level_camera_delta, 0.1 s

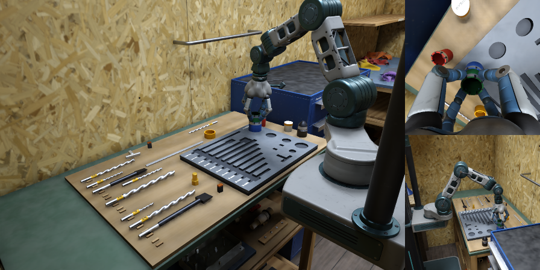R 214 464 1207, -4 99 10, -73 4 -68, 40, tips 0 -30 157, 30 0 157, 0 29 157, -30 0 157. Base. Camera 567, -1 42 91, 100 3 0

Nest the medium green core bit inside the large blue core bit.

R500505500500500500485t500520492i469500485m500470485r529500486 B500500500
